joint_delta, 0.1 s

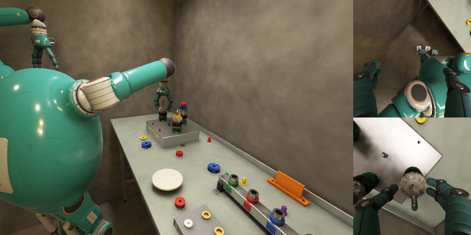R joints 108 49 -101 63 115 -79 -57, 590 -219 166, 1 1 -100, 4 100 1, 59, tips 0 -38 146, 12 38 147, -12 37 147. L joints 35 137 20 119 -25 101 -45, 190 266 427, 0 0 -100, 0 -100 0, 126, tips 0 75 145, 12 -74 147, -12 -74 147. Torso joints 482. Base. Camera -442 -690 489, 89 32 -33, 35 -94 3

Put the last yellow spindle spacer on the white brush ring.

R518518506532500488519496t500502500i500498500m500498500 B500500500
